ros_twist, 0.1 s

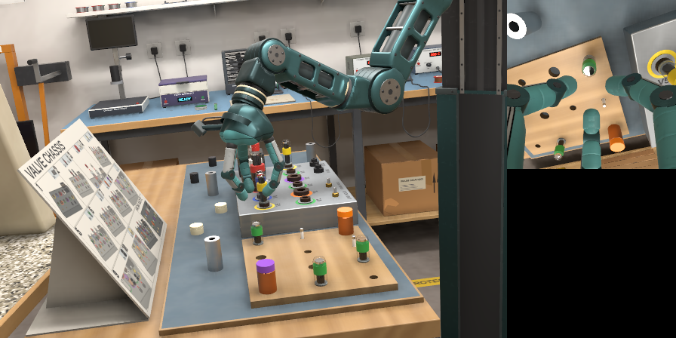R 575 -130 131, 0 0 -100, -100 -2 0, 34, tips 0 -25 152, 22 12 152, -22 13 152. Base. Camera 1274 640 452, -65 -71 -26, -71 69 -10

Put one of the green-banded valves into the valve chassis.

twist: {linear: {x: 0.009, y: 0.009, z: -0.093}, angular: {x: 0.00, y: 0.00, z: 0.00}}
gripper: {position: 0.034}
thumb: {thumb_x: 0.000, thumb_y: 0.000, thumb_z: 0.000}
index: {index_x: 0.000, index_y: 0.000, index_z: 0.000}
middle: {middle_x: 0.000, middle_y: 0.000, middle_z: 0.000}
cmd_vel: {linear: {x: 0.000, y: 0.000}, angular: {z: 0.00}}
